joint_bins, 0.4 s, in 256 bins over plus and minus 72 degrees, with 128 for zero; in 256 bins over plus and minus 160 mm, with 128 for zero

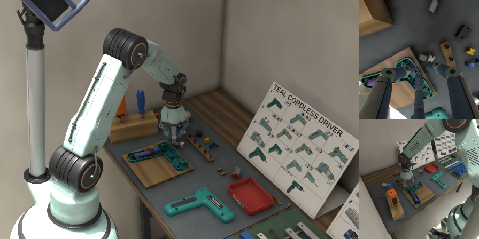R joints -24 24 108 -6 39 87, 410 194 58, 1 0 -100, 53 -85 0, 24, tips 0 -18 147, 21 12 147, -15 8 147. Torso joints 256. Base. Camera -339 -1124 1263, 41 69 -59, 86 -51 0

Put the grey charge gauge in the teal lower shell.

129 129 126 128 129 97 43 128 128 128 128 128 128 128 128 128 128 128 128 128
